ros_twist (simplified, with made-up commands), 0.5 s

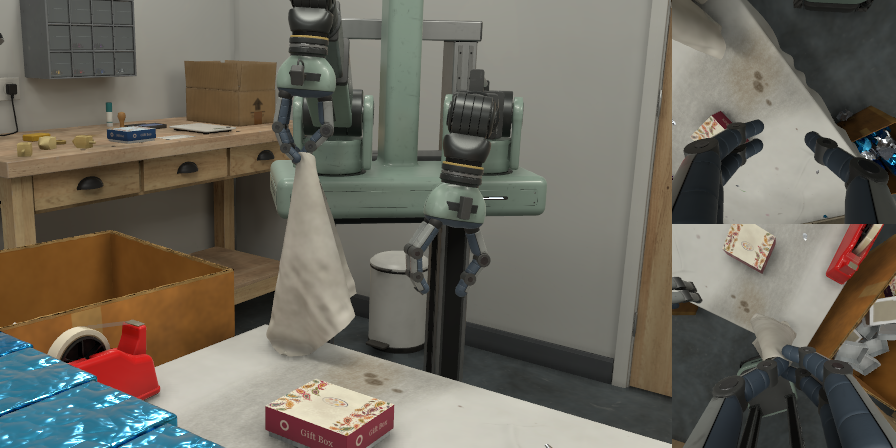R 575 -292 1079, 7 -7 -99, -24 -97 5, 0, tips 0 -4 145, 12 6 147, -12 2 146. L 721 -99 909, 10 -16 -98, -6 98 -16, 45, tips 0 31 146, 12 -30 147, -12 -31 147. Camera 1799 -410 1259, -96 14 -23, 14 99 2

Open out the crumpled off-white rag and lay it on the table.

right_twist: {linear: {x: 0.010, y: -0.001, z: 0.000}, angular: {x: 0.03, y: -0.04, z: -0.55}}
right_gripper: {position: 0.000}
right_thumb: {thumb_x: 0.000, thumb_y: 0.000, thumb_z: 0.000}
right_index: {index_x: 0.000, index_y: 0.000, index_z: 0.000}
right_middle: {middle_x: 0.000, middle_y: 0.000, middle_z: 0.000}
left_twist: {linear: {x: 0.005, y: 0.007, z: -0.029}, angular: {x: -0.08, y: 0.04, z: 0.14}}
left_gripper: {position: 0.045}
left_thumb: {thumb_x: 0.000, thumb_y: 0.000, thumb_z: 0.000}
left_index: {index_x: 0.000, index_y: 0.000, index_z: 0.000}
left_middle: {middle_x: 0.000, middle_y: 0.000, middle_z: 0.000}
